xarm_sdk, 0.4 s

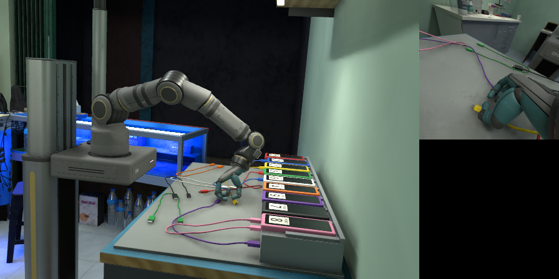R 508 -122 867, 27 -43 -86, -94 -30 -14, 5, tips 15 28 90, 15 53 92, 6 37 62. Base. Camera 618 -1252 1250, -16 97 -17, 98 17 6
arm.set_servo_cartesian([508.0, -121.8, 866.6, -170.8, -29.4, -76.7])
arm.set_gripper_position(50)
arm.move_thumb(15.2, 27.6, 89.7)
arm.move_index(14.6, 52.8, 92.2)
arm.move_middle(5.5, 37.0, 61.9)
base.move(0.0, 0.0, 0.0)

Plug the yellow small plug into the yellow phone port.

arm.set_servo_cartesian([513.4, -120.0, 864.1, -171.0, -29.3, -76.4])
arm.set_gripper_position(68)
arm.move_thumb(14.0, 25.0, 92.0)
arm.move_index(14.6, 51.8, 91.2)
arm.move_middle(5.5, 36.6, 62.0)
base.move(0.0, 0.1, 0.0)
